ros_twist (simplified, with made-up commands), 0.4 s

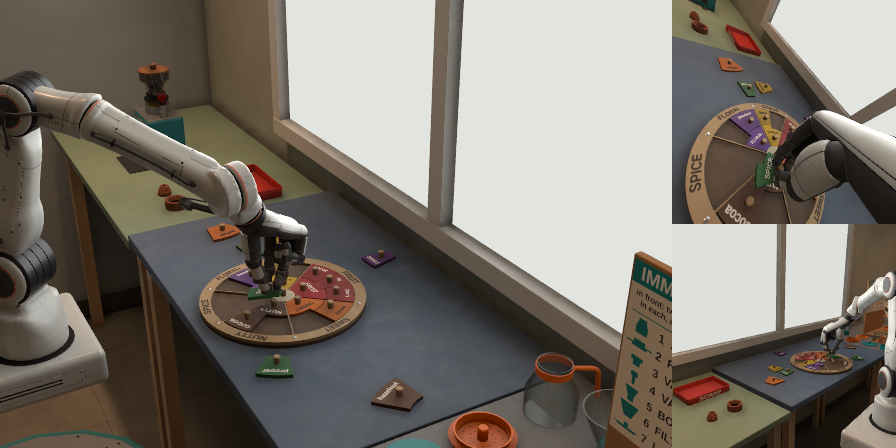R 494 -252 857, 1 -1 -100, 85 53 0, 4, tips 21 53 176, 34 78 178, 9 78 178, -15 60 82, -31 59 74. Base. Camera -122 -1614 1696, 44 78 -43, 87 -50 -1

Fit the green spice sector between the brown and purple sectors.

twist: {linear: {x: -0.008, y: 0.060, z: -0.008}, angular: {x: 0.00, y: 0.00, z: 0.73}}
gripper: {position: 0.000}
thumb: {thumb_x: 0.000, thumb_y: 0.000, thumb_z: 0.000}
index: {index_x: 0.000, index_y: 0.000, index_z: 0.000}
middle: {middle_x: 0.000, middle_y: 0.000, middle_z: 0.000}
ring: {ring_x: 0.000, ring_y: 0.000, ring_z: 0.000}
little: {little_x: 0.000, little_y: 0.000, little_z: 0.000}
cmd_vel: {linear: {x: 0.000, y: 0.000}, angular: {z: 0.000}}
